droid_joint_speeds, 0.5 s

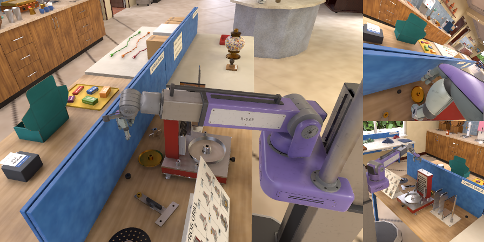R joints -17 99 110 -34 -83 66, 694 91 395, 1 0 -100, 64 -77 0, 61, tips 15 10 122, 23 86 123, 7 86 123, -8 31 78, -18 32 71. Torso joints 707. Base. Camera 287 808 1021, 19 -79 -59, -97 -23 -1

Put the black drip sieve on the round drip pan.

[-0.24, 0.01, 0.080, -0.09, -0.30, 0.41, 0.35, 0.000, 0.000, 0.000, 0.000, 0.000, 0.000, 0.000, 0.000, 0.000, 0.000, 0.000, 0.000, 0.000, 0.000, 0.000, 0.000, 0.000, 0.000, 0.000]
